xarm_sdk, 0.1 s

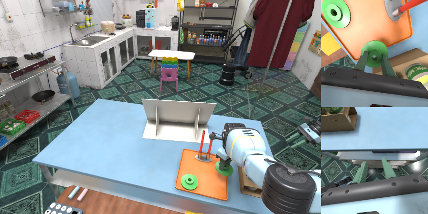R 412 -37 916, 31 59 -75, 89 -46 0, 40. L 445 425 943, 1 -1 -100, 18 -98 1, 36. Base. Camera 76 941 1627, 75 -37 -54, -44 -90 0
right.set_servo_cartesian([412.4, -37.3, 915.9, 179.7, -41.6, 62.9])
right.set_gripper_position(309)
left.set_servo_cartesian([444.6, 424.6, 943.3, 179.4, -0.2, 10.1])
left.set_gripper_position(279)
base.move(0.0, 0.0, 0.0)

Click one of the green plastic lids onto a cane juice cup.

right.set_servo_cartesian([412.3, -37.3, 915.7, 179.7, -41.6, 62.9])
left.set_servo_cartesian([435.5, 394.0, 977.3, 179.5, 0.3, 11.1])
left.set_gripper_position(221)
base.move(0.1, 0.3, 0.0)
